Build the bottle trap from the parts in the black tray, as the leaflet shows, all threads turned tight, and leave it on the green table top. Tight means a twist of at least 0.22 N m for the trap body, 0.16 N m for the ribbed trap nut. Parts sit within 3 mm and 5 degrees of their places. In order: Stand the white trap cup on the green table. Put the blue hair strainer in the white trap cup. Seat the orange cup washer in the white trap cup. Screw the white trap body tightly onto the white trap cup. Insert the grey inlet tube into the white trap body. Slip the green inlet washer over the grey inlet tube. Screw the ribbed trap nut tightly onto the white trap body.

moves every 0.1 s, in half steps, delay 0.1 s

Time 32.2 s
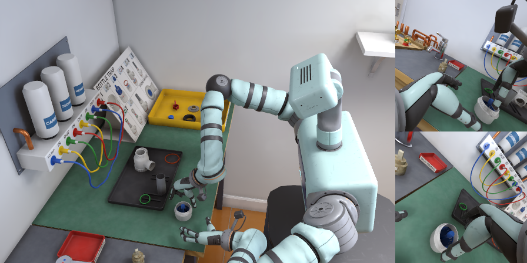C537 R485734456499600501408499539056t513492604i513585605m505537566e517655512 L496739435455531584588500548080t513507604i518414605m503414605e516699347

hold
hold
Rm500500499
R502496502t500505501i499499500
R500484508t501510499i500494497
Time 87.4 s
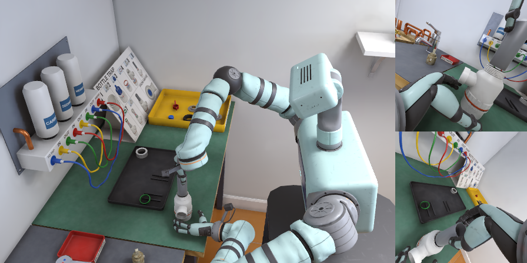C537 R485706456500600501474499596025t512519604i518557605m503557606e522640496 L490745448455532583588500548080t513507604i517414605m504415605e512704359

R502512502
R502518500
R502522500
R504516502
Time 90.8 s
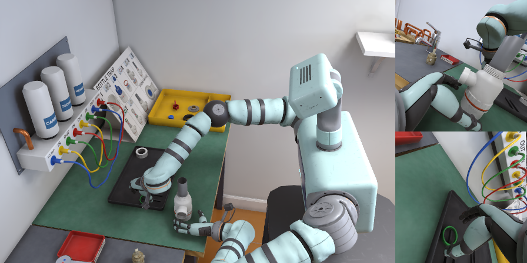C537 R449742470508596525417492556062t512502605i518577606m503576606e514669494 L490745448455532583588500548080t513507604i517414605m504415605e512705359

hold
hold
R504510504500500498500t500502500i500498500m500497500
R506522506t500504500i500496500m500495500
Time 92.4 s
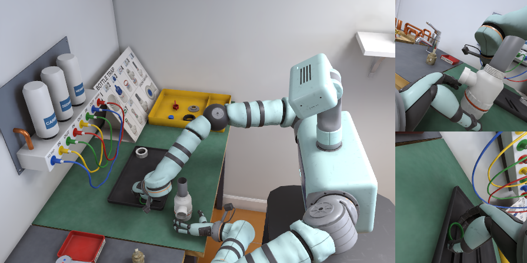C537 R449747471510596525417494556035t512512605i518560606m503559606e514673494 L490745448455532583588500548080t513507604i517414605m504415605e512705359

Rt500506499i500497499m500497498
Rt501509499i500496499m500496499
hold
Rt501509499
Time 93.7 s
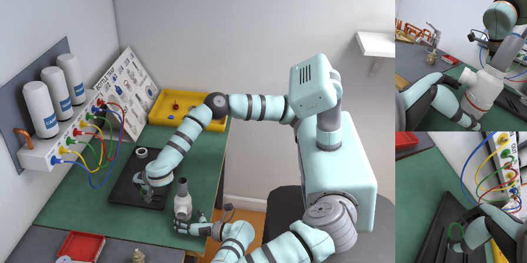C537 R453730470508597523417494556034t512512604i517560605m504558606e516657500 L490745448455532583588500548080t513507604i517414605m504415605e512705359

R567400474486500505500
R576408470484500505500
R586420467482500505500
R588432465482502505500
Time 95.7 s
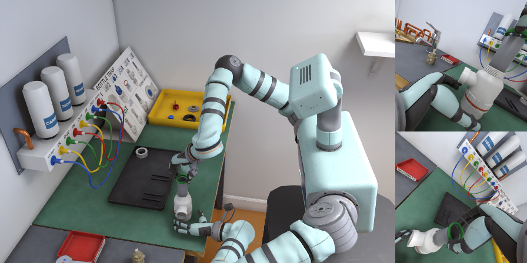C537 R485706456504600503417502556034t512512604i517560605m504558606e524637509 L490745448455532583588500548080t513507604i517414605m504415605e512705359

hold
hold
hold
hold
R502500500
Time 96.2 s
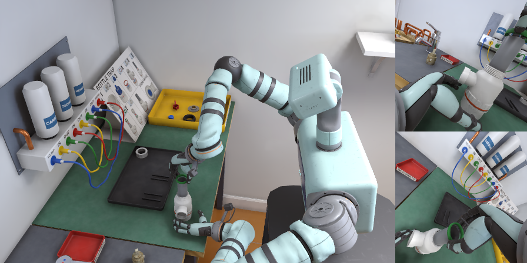C537 R485706456504600503417502556034t512512604i517560605m504558606e523638510 L490745448455532583588500548080t513507604i517414605m504415605e512705359

R502502500502500500500
R502504502
R502504502
hold
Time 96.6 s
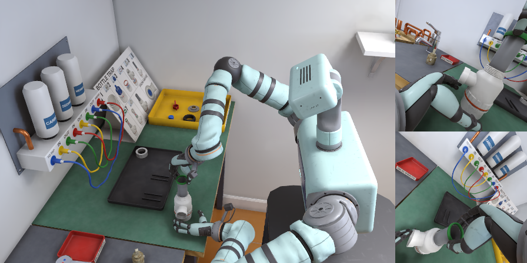C537 R485708456504600504417501556034t512512604i517560605m504558606e523638509 L490745448455532583588500548080t513507604i517414605m504415605e512705359

hold
R502498500
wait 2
R504516502
R504534502
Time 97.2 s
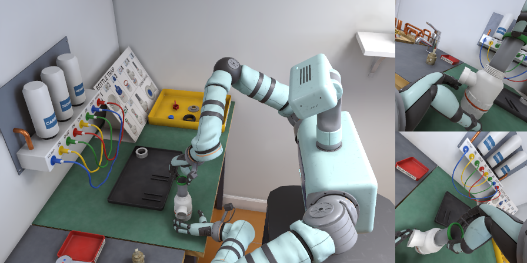C537 R485709456504600504417501556034t512512604i517560605m504558606e523639509 L490745448455532583588500548080t513507604i517414605m504415605e512705359

R502544502
R500546500
R502538500
R504528502
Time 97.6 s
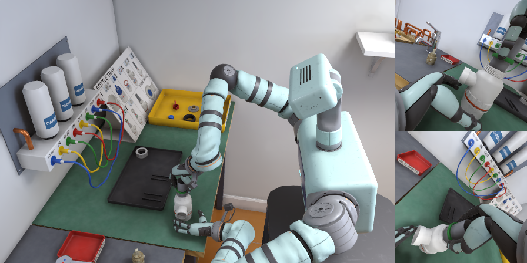C537 R485719456504600504417501556034t512512604i517560605m504558606e520645507 L490745448455532583588500548080t513507604i517414605m504415605e512705359

R502514502
R502506502
hold
hold
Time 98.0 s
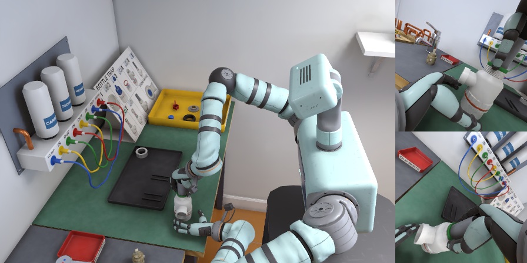C537 R485722456504600504417501556034t512512604i517560605m504558606e519646507 L490745448455532583588500548080t513507604i517414605m504415605e512705359

hold
R502496500t500504500i500498500m500498500
Rt500501500i500499500m500499500
Rt500499500i500501500m500501500
R502496502t500498500i500502500m500502500
Rt500498500i500503500m500503500
R502494500t500497500i500503500m500503500
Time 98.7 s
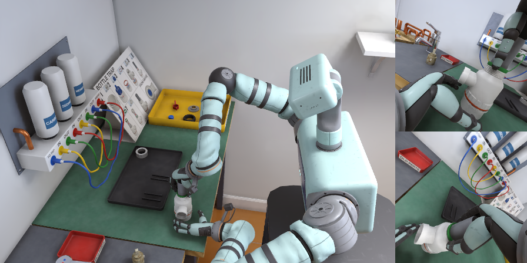C537 R485722456504600504417501556038t512510604i517562606m504560606e519646507 L490745448455532583588500548080t513507604i517414605m504415605e512705359

R502480500t500493500i500510500m500512499
R502460502t500488500i500514500m500516499
R504438502t500486500i500517500m500518499
R502424502t500491500
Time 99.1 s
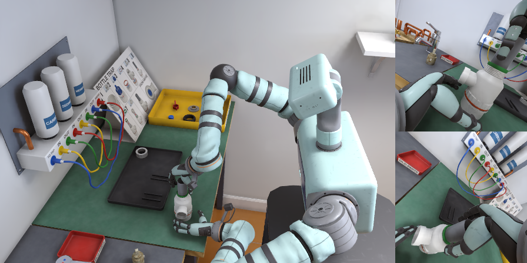C537 R485714456504600503417501556064t512499605i518576606m504575606e521641508 L490745448455532583588500548080t513507604i517414605m504415605e512705359

R498432508t501497500
R493450520500498500500t501501500
R480474545498496502500
R468496572498492502500t500501500e508514570
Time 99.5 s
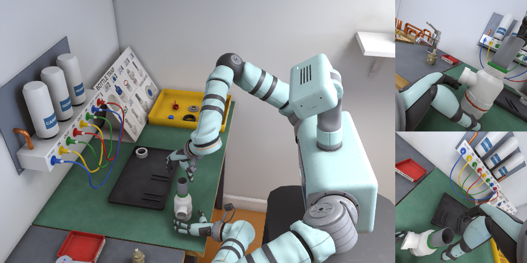C537 R482703461503600503416501555072t513496605i518582606m503581605e525635514 L490745448455531583588500548080t513507604i517414605m504415605e512705359

R459516592500490502500
R456528605500490502500
R456534605500488502500
R454538603498488502500
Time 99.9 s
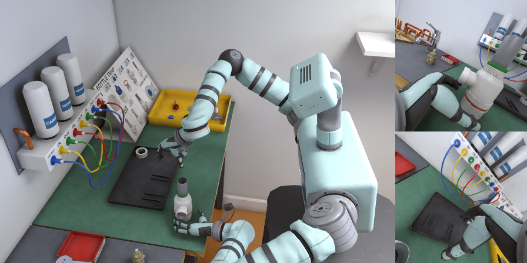C537 R472709483502600503412501547072t513497605i518582606m504581605e528642532 L490745448455532583588500548080t513507604i517414605m504415605e512705359

R456542601498490502500
R456544601500490502500
R456546601500488502500
R455546599498488502500
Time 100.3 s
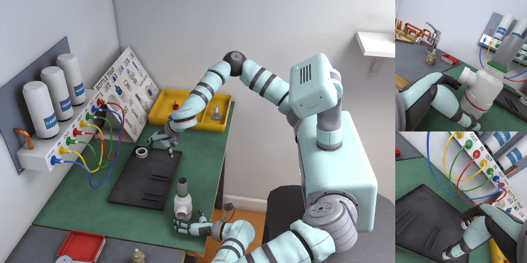C537 R462720505502600502408501539072t513497605i518582606m504581605e533651546 L490745448455532583588500548080t513507604i517414605m504415605e512705359

R457550597498490502500
R457552593498490502500
R461552584500490502500
R468550572500492504500
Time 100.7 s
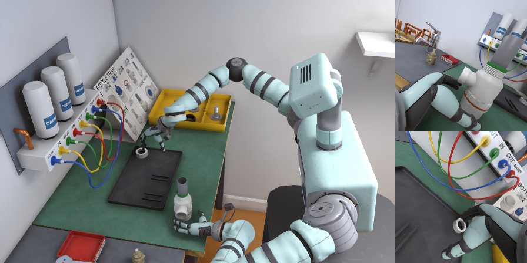C537 R452732526501600501405501532072t513497605i518582606m504581605e535661552 L490745448455532583588500548080t513507604i517414605m504415605e512705359

R479542549
R487532525500498502500
R494518508
R500508500
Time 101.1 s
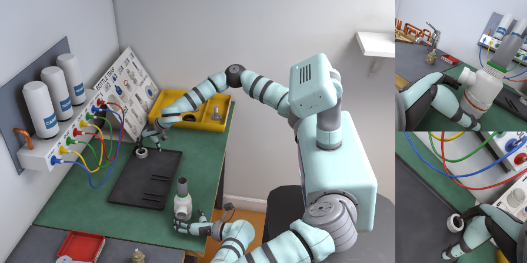C537 R448740534500600501404500529072t513497605i518582606m504581605e535667553 L490745448455532583588500548080t513507604i517414605m504415605e512705359

hold
hold
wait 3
R502496494
hold
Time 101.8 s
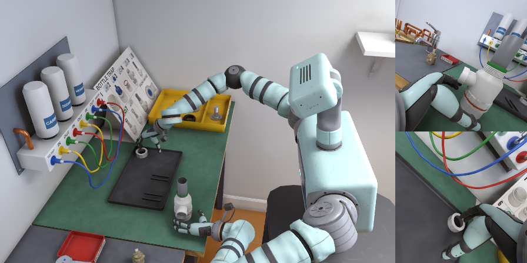C537 R448740534500600501404500530072t513497605i518582606m504581605e535667553 L490745448455532583588500548080t513507604i517414605m504415605e512705359

hold
hold
R504506498498500500500
R504518498
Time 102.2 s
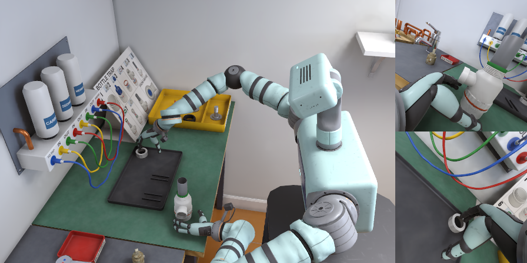C537 R448741533500600501404500530072t513497605i518582606m504581605e535668553 L490745448455532583588500548080t513507604i517414605m504415605e512705359

R504520500
R506516500
R514506495
R522498491
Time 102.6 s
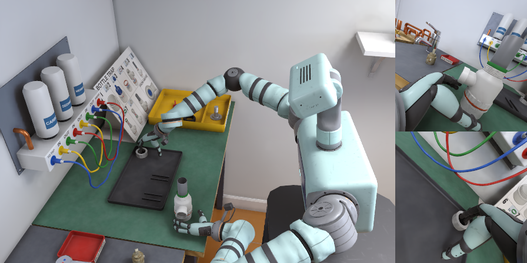C537 R449745533500600500404500530072t513497605i518582606m504581605e535669553 L490745448455532583588500548080t513507604i517414605m504415605e512705359

R528496490
R530496490
R528496492
R522496493
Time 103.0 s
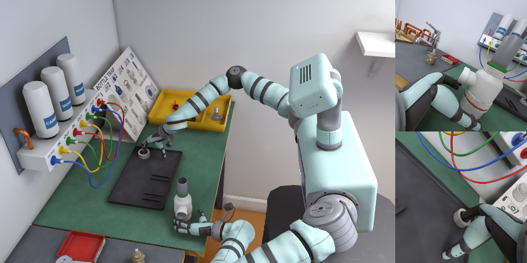C537 R455745531500600500404500530072t513497605i518582606m504581605e537668556 L490745448455532583588500548080t513507604i517414605m504415605e512705359

R508494498500500498500
R496490500
R492482500
R488474503
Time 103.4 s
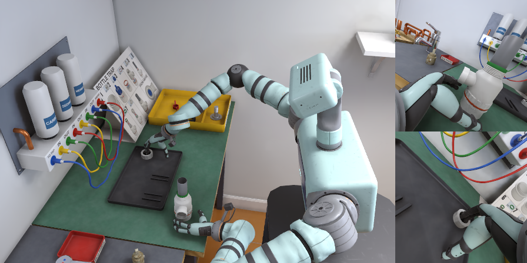C537 R455744531500600500404500530072t513497605i518582606m504581605e537667556 L490745448455532583588500548080t513507604i517414605m504415605e512705359

R472474510
R457480512
R461490512
R470494510
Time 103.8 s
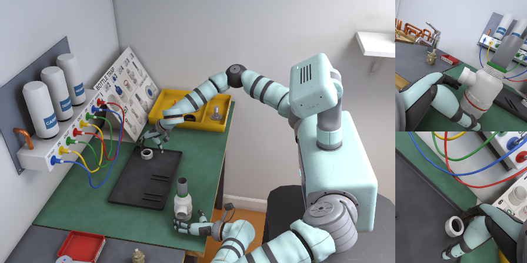C537 R448740533501600500404501530072t513497605i518582606m504581605e534667552 L490745448455532583588500548080t513507604i517414605m504415605e512705359

R484496505
R494496502
hold
hold
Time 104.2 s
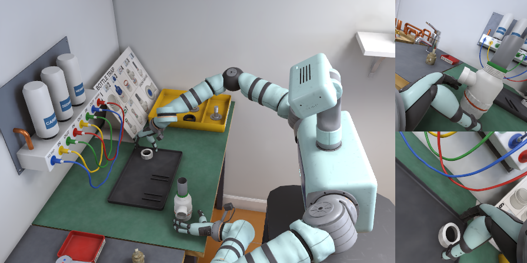C537 R444740535501600500404501530072t513497605i518582606m504581605e533668551 L490745448455532583588500548080t513507604i517414605m504415605e512705359

R502498498
hold
hold
hold
R502512500t500504500i500496500m500494500
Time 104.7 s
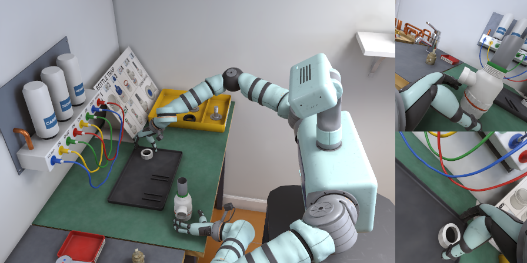C537 R444740534500600500404500530072t513497605i518582606m504581605e533668551 L490745448455532583588500548080t513507604i517414605m504415605e512705359

R500526500t500510500i500490500m500489500
R500526500t500510500i500490500m500488500
R500518498t500510499i500491499m500488500
R502508498t500509500i500491500m500488500
